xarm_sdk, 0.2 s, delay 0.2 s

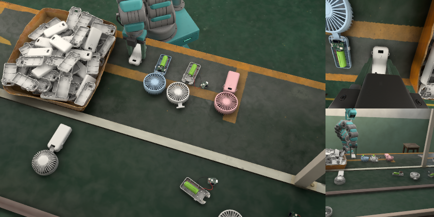R 334 -235 768, 0 0 -100, -71 -70 0, 43. Camera 1127 -519 1922, -41 20 -89, 46 89 -1
arm.set_servo_cartesian([334.2, -235.2, 768.2, -180.0, 0.2, -45.4])
arm.set_gripper_position(456)

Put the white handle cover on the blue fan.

arm.set_servo_cartesian([347.2, -226.0, 800.8, -180.0, -0.5, -45.5])
arm.set_gripper_position(350)
